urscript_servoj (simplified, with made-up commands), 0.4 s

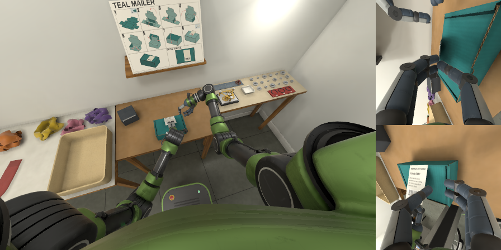R joints 3 29 67 71 -100 93, 627 -79 134, -4 50 -87, 8 -86 -50, 23, tips 0 -20 145, 12 19 146, -12 19 147. L joints -37 -1 108 -17 -88 40, 549 13 134, 90 8 -42, -42 -4 -91, 0, tips 0 6 143, 12 -7 146, -12 -7 146. Torso joints 661. Base. Camera 101 -13 851, 51 -10 -86, -19 -98 0
right: servoj([0.0534, 0.5079, 1.1728, 1.2323, -1.7409, 1.6165])
right: rq_move(209)
right: set_thumb([0.000, -0.020, 0.145])
right: set_index([0.012, 0.019, 0.146])
right: set_middle([-0.012, 0.019, 0.147])
left: servoj([-0.6489, -0.0208, 1.8929, -0.2912, -1.5345, 0.6981])
left: rq_move(255)
left: set_thumb([0.000, 0.006, 0.143])
left: set_index([0.012, -0.007, 0.146])
left: set_middle([-0.012, -0.007, 0.146])
set_torso([0.661])
set_base([0.000, 0.000, 0.0000])

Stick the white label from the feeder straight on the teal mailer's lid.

right: servoj([0.0534, 0.5084, 1.1716, 1.2323, -1.7407, 1.6161])
right: rq_move(210)
right: set_thumb([0.000, -0.020, 0.146])
right: set_middle([-0.012, 0.019, 0.146])
left: servoj([-0.6578, -0.0393, 1.8699, -0.2929, -1.4960, 0.7164])
left: set_thumb([0.000, -0.001, 0.141])
left: set_index([0.012, 0.004, 0.141])
left: set_middle([-0.012, 0.005, 0.141])
